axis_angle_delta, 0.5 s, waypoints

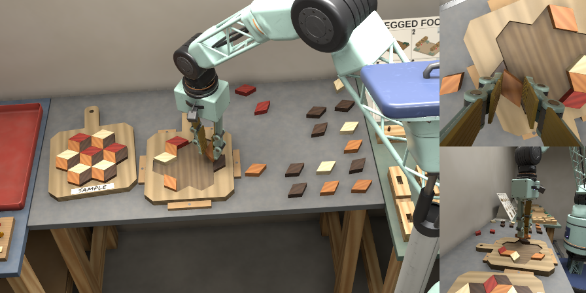R 566 601 887, 0 -2 -100, 48 88 -2, 33. Base. Camera -634 521 2285, 65 3 -76, -3 -100 -6

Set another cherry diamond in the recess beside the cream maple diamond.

position: -1.2 11.9 -0.6; rotation: 0.05 0.00 1.00 21.9; gripper: 2.4
base: 0.0 0.0 0.0
